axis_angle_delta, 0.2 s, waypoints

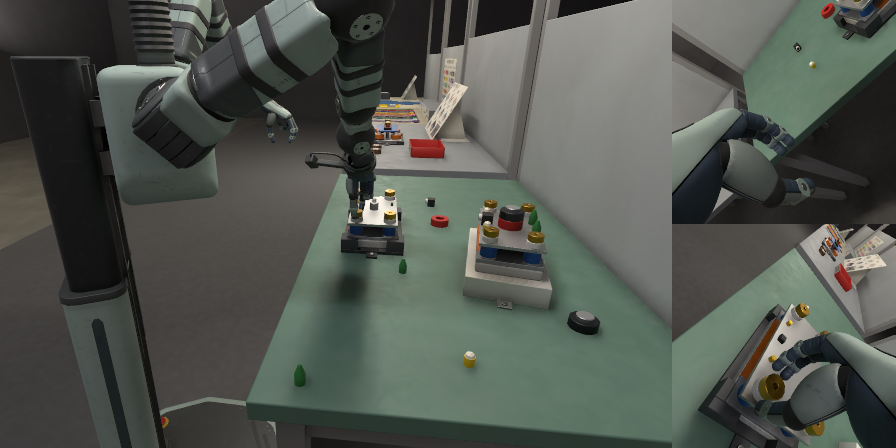R 410 -86 942, -1 0 -100, 58 82 0, 33, tips 12 17 105, 20 62 106, 6 62 105, -8 34 55. L 373 389 1016, 0 -1 -100, -94 34 -1, 37, tips 12 -15 105, 20 -64 105, 5 -64 105, -8 -34 55. Base. Camera 53 -863 1248, 34 86 -37, 93 -37 1

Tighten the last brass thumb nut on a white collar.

right position: 0.1 -0.1 -0.1; rotation: 0.00 0.00 1.00 28.5; gripper: 3.3; thumb: 0.0 0.0 -0.1; index: 0.0 0.0 -0.1; middle: 0.0 0.0 0.0; ring: 0.0 0.0 0.0
left position: 0.0 0.0 0.0; thumb: 0.0 0.0 0.0; index: 0.0 0.0 0.0; middle: 0.0 0.0 0.0; ring: 0.0 0.0 -0.1
base: 0.0 0.0 0.0
